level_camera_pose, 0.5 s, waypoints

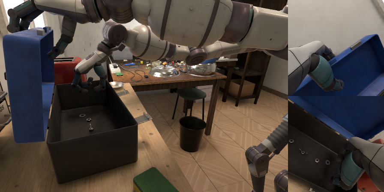R -210 267 649, 1 100 0, -93 1 -38, 10, tips 24 37 133, 26 80 135, 8 54 93. L -287 59 486, -61 79 -5, 79 61 7, 64, tips 22 -16 153, 29 -100 155, 6 -100 155. Camera 361, 0 39 92, 100 -1 0
R448567412501600500407501462010t500500500i500500500m500500500 L428515372439579495579561507064t500500500i500500500m500500500

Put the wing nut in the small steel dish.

R452582389500600500407500462010m501500500 Li501501500
